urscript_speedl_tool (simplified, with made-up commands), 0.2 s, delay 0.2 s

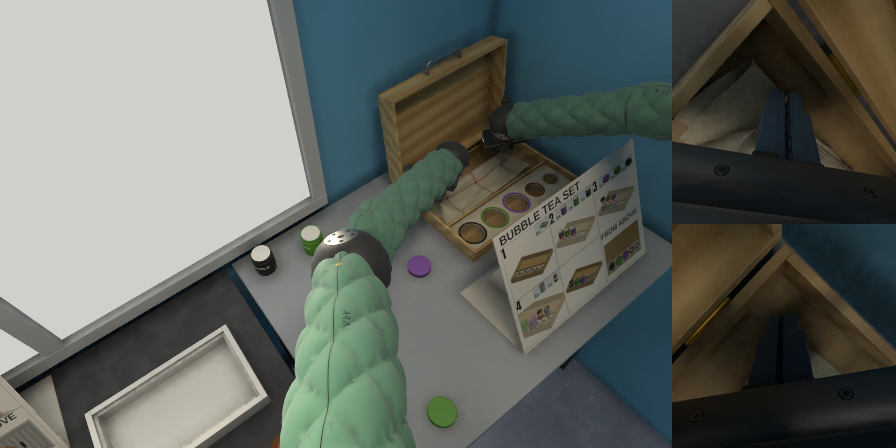R 399 927 987, 21 85 48, 97 -22 -2, 2. L 173 927 824, -8 93 37, 36 -31 88, 2. Base. Camera 955, -8 78 62, 99 10 0

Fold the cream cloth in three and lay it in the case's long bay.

right: speedl(in_tool([0.000, 0.000, 0.000, 0.00, 0.00, 0.00]), a=5)
right: rq_move(215)
left: speedl(in_tool([-0.002, -0.001, -0.001, 0.00, 0.00, 0.00]), a=5)
left: rq_move(211)
set_base([0.000, 0.000, 0.00])
